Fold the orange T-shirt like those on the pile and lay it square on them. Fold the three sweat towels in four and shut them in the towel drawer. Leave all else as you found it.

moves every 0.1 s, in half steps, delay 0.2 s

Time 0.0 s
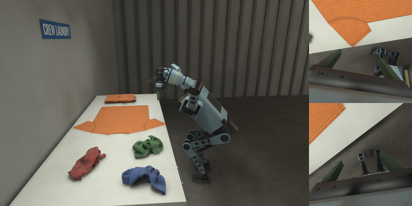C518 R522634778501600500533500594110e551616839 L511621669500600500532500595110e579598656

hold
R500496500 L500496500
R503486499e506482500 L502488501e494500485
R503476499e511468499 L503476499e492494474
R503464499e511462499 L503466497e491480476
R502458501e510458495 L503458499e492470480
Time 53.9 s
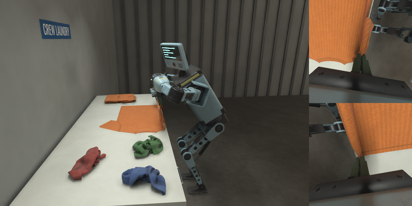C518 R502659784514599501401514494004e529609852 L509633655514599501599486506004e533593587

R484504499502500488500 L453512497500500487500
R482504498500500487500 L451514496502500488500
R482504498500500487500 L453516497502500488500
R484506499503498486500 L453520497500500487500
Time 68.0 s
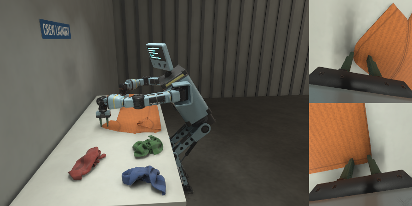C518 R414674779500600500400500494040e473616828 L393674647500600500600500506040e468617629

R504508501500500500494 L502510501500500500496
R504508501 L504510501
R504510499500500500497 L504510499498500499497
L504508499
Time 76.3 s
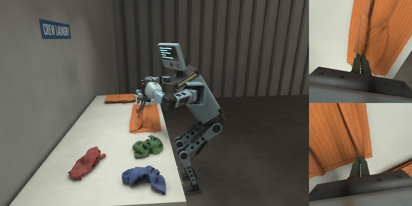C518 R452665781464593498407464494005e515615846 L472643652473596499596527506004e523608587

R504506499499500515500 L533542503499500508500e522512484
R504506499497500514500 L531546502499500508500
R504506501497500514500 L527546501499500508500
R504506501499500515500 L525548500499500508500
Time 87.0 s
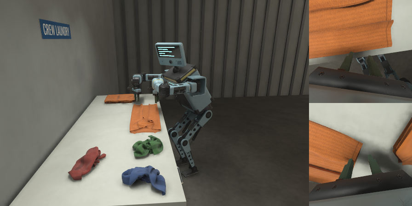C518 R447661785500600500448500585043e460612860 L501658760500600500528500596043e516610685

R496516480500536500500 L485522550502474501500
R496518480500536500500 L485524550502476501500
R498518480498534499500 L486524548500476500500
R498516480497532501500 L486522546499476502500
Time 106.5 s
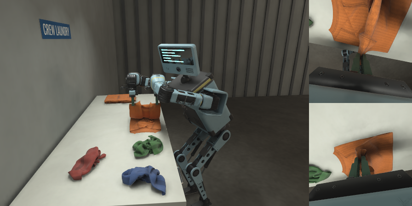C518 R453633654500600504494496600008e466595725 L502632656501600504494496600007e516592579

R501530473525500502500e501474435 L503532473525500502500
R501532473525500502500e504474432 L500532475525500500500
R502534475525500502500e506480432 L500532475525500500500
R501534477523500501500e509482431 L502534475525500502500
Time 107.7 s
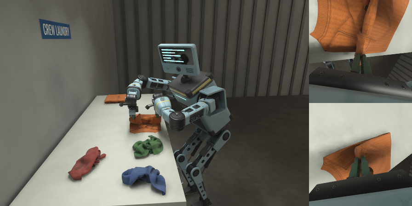C518 R453656639497585553495447584007e471591683 L503656641496584554495446584006e534627543

R501540485521500501500 L500540487521500501500
R499538489521500501500 L500538487521500501500
R501530492516500501500 L501530490516500501500
R500522494512500502500 L502520494512500502500
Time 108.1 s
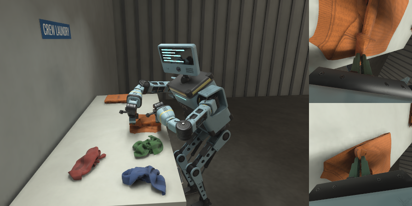C518 R453664636496574567495433574007e475601670 L503664638496574567495433574006e545638537

L501510498506500500490
R500504500
hold
hold
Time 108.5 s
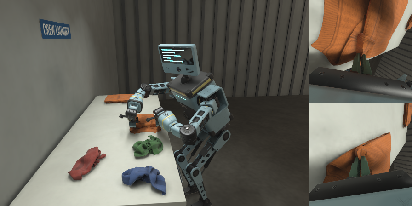C518 R454667635496571571496429571007e477604666 L503667637496570571496429570005e548641536

hold
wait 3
L501500503
hold
hold
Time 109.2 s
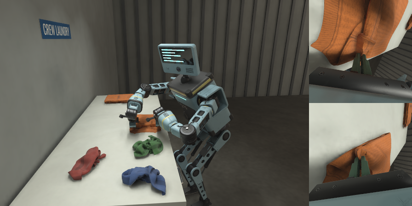C518 R454667635496571570496429571007e477604667 L503667637496571571495429570005e548641536

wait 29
R500498500500500500517 L500500500500500500519
R500498500498500499500 L502498501498500499500
R500500500487500500500 L502500501485500499500
R500502500475500498500e478474541 L500502500473500499500
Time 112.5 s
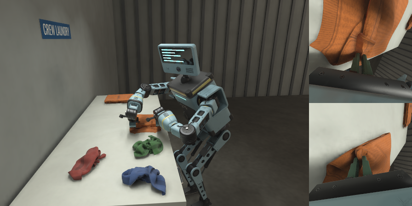C518 R454667635496571570495430571024e477604667 L504667638496571570495430571022e548641536

R501504498469500498500 L499504497469500498500
R503506492467500497500 L501506492469500498500
R501506484465500497500 L501508484466500499500
R501508477463500496500 L501508477465500499500e464454519
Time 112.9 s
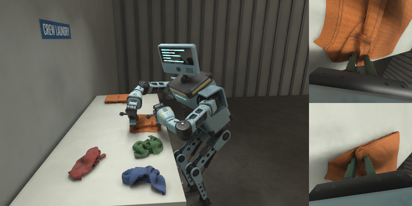C518 R454668635496585553495447584024e472599677 L504668637497585553495447584024e540634540

R503508472463500496500 L501508473463500496500
R503508467463500496500e487494538 L502508469463500496500
R502508463465500497500e490498528 L501508465465500499500
R505506461469500498500e492506525 L503508461466500499500
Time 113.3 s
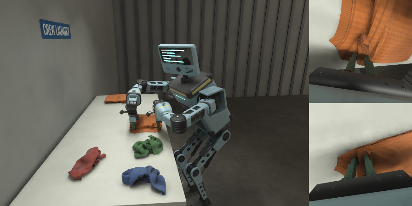C518 R454670629498596528494472596024e468598686 L504670631498596528494472596024e533625544

R505504461471500499500 L503506461471500499500
R502502463473500499500 L502502463473500497500
R501502465480500497500 L502500463480500497500
R503498465488500498503 L503496465488500498503
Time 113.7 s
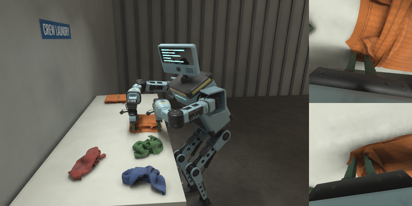C518 R454671620499600506494494600024e467600691 L505671622499600506494494600024e530619546

R502486469494500500500 L502486469
R502470475497500501509 L501472477497500501509
R501450490 L501452490
R499436504500500500512 L499434502500500500512
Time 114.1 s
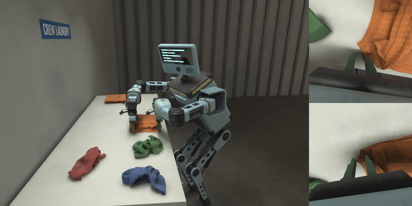C518 R455667613500600500494500600036e467600688 L505668616500600500493500600036e532616544

R497428520e501458522 L497426520
R498432531e500456532 L497432533e478456528
R498458525 L500458525e485472520
R499486508 Le496490507
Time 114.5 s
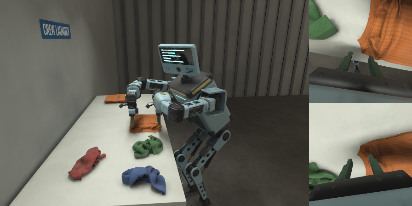C518 R455653617500600500494500600048e468592693 L505653619500600500494500600048e529607547

hold
hold
hold
hold
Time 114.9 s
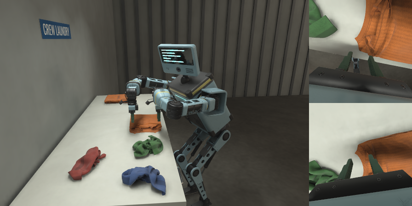C518 R455651618500600500494500600048e468591694 L505651620500600500493500600048e528606548

R499500504500492500500 L499500504500500500503
R498500506500482500504 L499500510500500500506
R495500509500472500500 L499502516
R494502513500466500507 L497502520500500500504
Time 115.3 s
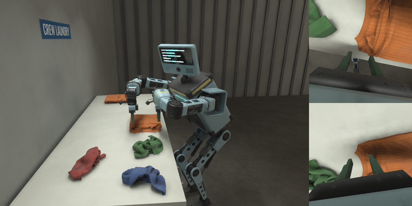C518 R454651618500600500487500599048e468591694 L505651621500600500494500600054e528606549

R494502513500464500500 L499502523
R494500513500464500500 L499502523500500500504
R496498511502464501500 L499502521
R495500513502464501505e499498510 L497502520500500500503
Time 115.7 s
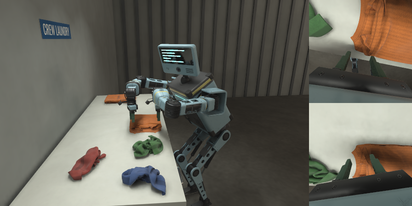C518 R453651621500600500461500592055e467593697 L504651626500600500494500600062e525606553

R495500513500462500500e498498512 L497502520
R495500513500464500500e497502514 L499504521500500500504
R495500513500464500500e498500512 L500504519
R495500513500464500505e498500512 L498502518500500500504
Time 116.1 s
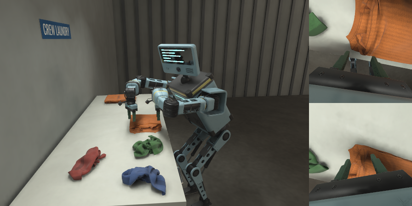C518 R452651624500600500437500577060e466593700 L504652631500600500493500600069e523606557

R497500514500464500500 L498502518
R497498514500464500500 L497502520500500500504
R497500514500462500500 L498504518
R497502514500464500505 L498504518502500501503
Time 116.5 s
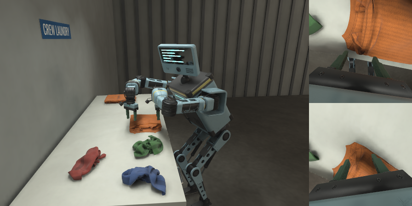C518 R451651627500600500418500557065e466593703 L504652635500600499494501600077e521606561

R497500514500464500500 L498504518
R497500514500464500503 L499504516
R499500515500464500500 L499504516
R499500515500464500503e499498515 L498504518500500500504
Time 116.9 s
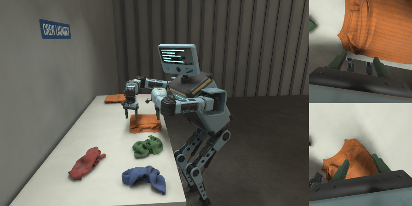C518 R451651630500600500405500531073e465595706 L503653639500600500493500600080e519607564

R499500515502464501500 L499502516
R499502515502464501503 L499502516
R501504515500464500500 L499504516
R499502515500464500503 L497504516500500500504
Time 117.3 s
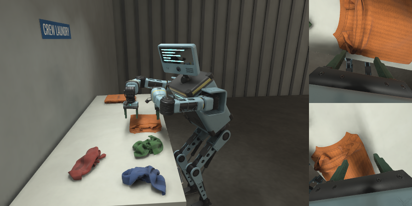C518 R451651634500600500400500503079e465595709 L503654642500600500494500600084e518607567

R499502515500464500500 L497504514
R499502515500462500503 L499504515
R499504515500462500500e501500517 L499504515
R499504515500464500503e501500517 L499506515500500500504
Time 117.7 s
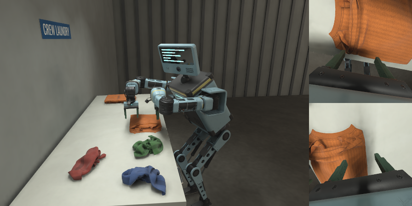C518 R451652637500600500403500475085e464597712 L502655646500600500493500600088e517607570

R501504515500464500500e501500517 L497506514
R501504515500464500503 L497506514
R501506517500464500500 L499506515
R501508517500464500503 L499506515500500500505
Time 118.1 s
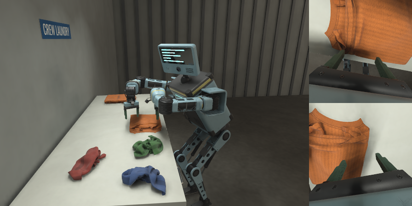C518 R451653640500600500414500449091e464597716 L502656649500600500493500600092e516608574

R501506517500464500500 L497506514
R501506517500464500503 L499508515
R501508517500464500500 L499508515
R501508517500464500503 L497508514500500500503
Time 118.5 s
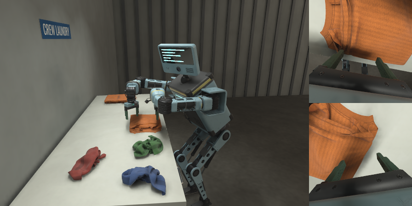C518 R451654644500600500432500427097e464599720 L502658652500600500493500600097e515608577

R501508517500464500500 L497508514
R500508519499464502500e501500515 L499510515
R501512522499464502500e499500521 L500512513e497502514
R504518520500464500500e502508520 L500514513e498500512
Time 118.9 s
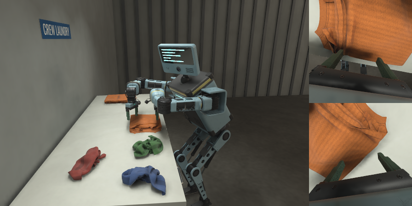C518 R451656648500600500455500411100e465600724 L501660655500600500493500600100e514610580

R502526520500464500500 L500516513
R503534522500464500500 L500522513
R505534523500464500500 L498524512
R505534523500466500500 L498524512
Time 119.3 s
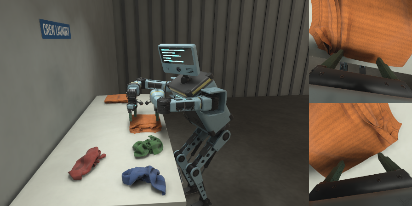C518 R452662653500600500482500402100e465603728 L501664658500600500493500600100e514611582

R504530518500472500500 L499520508
R502520513500480500500 L500514506
R502510505
hold
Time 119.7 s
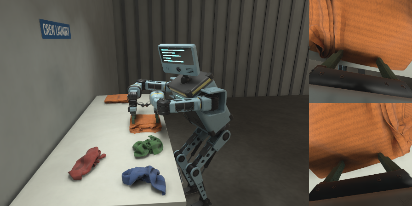C518 R452668657500600500504500400100e466606732 L501668660500600500493500600100e514613584

hold
hold
R498504499 L500506500
R498510499 L500512500
R500514500 L500514500
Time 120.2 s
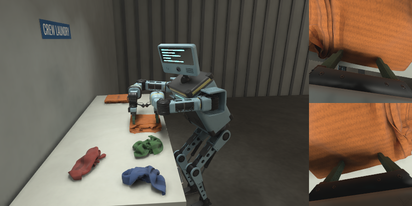C518 R452669657500600500504500400100e466607732 L501669660500600500493500600100e514614584

R500514500 L500512500
L500508500
hold
hold
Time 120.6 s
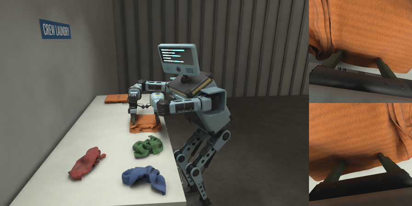C518 R452671657500600500504500400100e466608732 L501671660500600500493500600100e514615584

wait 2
R500504500 L500502500
L500504500
R500506500
R500506500
L500504500
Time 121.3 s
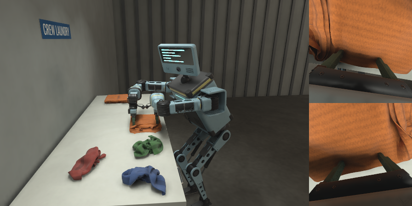C518 R452672657500600500504500400100e466608732 L501671660500600500493500600100e514615584

R500504500
R500506500
L500504500
hold
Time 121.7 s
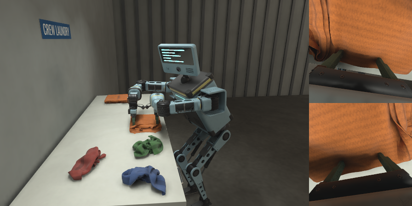C518 R452672657500600500504500400100e466609732 L501672660500600500493500600100e514616584

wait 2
L500502500500502500500
R499504504500502500500 L498502495500506500500
R497504509500506500500 L494504492500508500500
R495506513500510500500 L495504490500510500500
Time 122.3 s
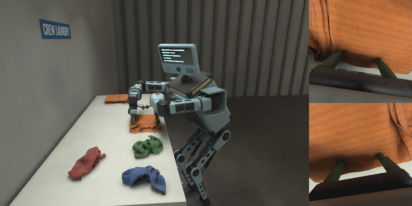C518 R452672657500600500504500400100e466609732 L501672660500600500495500600100e514616584

R497506514500514500500 L495504490500512500500
R497504514500514500500 L495504490500514500500
R497506516500514500500 L495504490498516499500
R496506518500516500500 L494504487498516499500
